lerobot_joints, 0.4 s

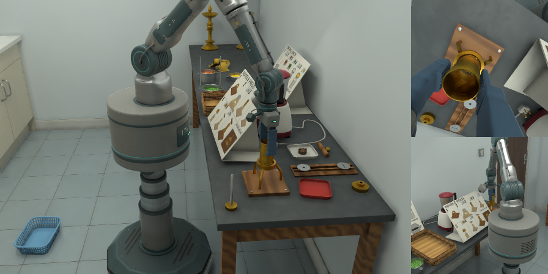R joints 16 38 110 0 33 -49, 523 -142 150, -1 1 -100, -54 84 1, 51. Torso joints 232. Base. Camera 699 -1405 825, -27 85 -45, 95 30 -1
{"j1.pos": 16.2, "j2.pos": 37.7, "j3.pos": 110.1, "j4.pos": 0.5, "j5.pos": 32.6, "j6.pos": -49.1, "grip.pos": 56, "t1.pos": 231.8, "forward.pos": 0.0, "left.pos": 0.0, "turn_left.pos": 0.0}

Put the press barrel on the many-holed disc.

{"j1.pos": 15.2, "j2.pos": 39.5, "j3.pos": 106.4, "j4.pos": 0.0, "j5.pos": 34.3, "j6.pos": 0.7, "grip.pos": 42, "t1.pos": 231.7, "forward.pos": 0.0, "left.pos": 0.0, "turn_left.pos": 0.0}
